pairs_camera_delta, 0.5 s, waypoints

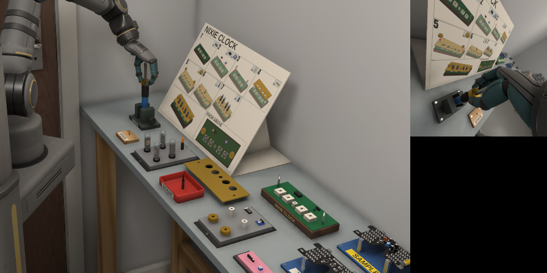R -168 -158 1859, -6 89 46, 83 30 -48, 16, tips 12 24 104, 20 53 105, 5 53 105. Camera 1659, 6 -89 -46

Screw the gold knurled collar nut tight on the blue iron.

position x=+0 y=+0 z=+0 rotation rx=+2.1 ry=-33.0 rz=-17.2 grip=+7 thumb thumb_x=+0 thumb_y=-4 thumb_z=+0 index index_x=+0 index_y=+4 index_z=+0 middle middle_x=+0 middle_y=+5 middle_z=+0
